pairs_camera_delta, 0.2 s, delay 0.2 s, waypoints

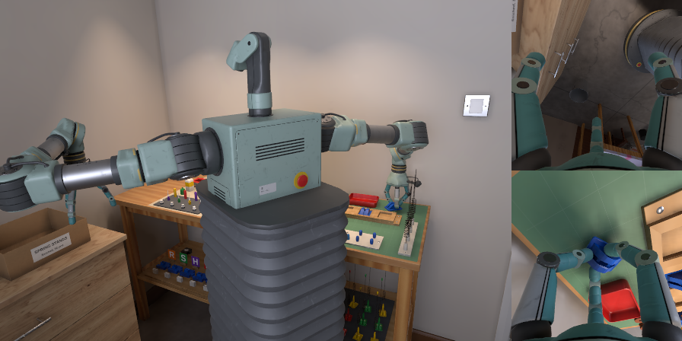R 618 146 1522, 5 95 30, -99 8 -9, 24, tips 0 -15 143, 21 8 145, -21 8 145. L -531 119 1077, 5 95 29, 86 -19 48, 142, tips 0 82 147, 71 -41 147, -71 -41 147. Base. Camera 1446, -5 -95 -30

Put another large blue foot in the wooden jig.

R: position x=-7 y=-17 z=-13 rotation rx=-0.1 ry=+0.3 rz=+0.5 grip=-15 thumb thumb_x=+0 thumb_y=+0 thumb_z=+0 index index_x=-9 index_y=-1 index_z=-3 middle middle_x=+9 middle_y=-2 middle_z=-3 | L: position x=+0 y=+0 z=+0 rotation rx=+0.1 ry=+0.0 rz=+0.0 | base forward=+0 left=+0 turn_left=+0.0
